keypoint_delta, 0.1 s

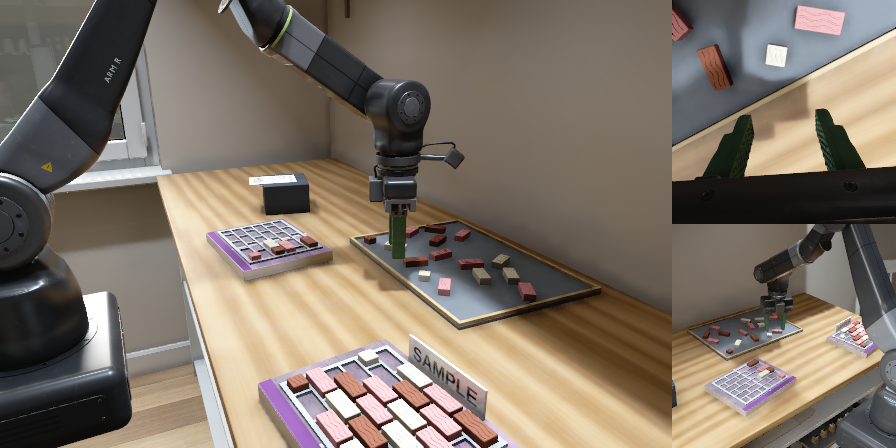R 94 298 760, 1 100 1, -3 1 -100, 51. Base. Camera 370, -1 32 95, 100 2 0

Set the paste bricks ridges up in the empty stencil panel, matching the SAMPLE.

R541510478507501499491500501 B500500500
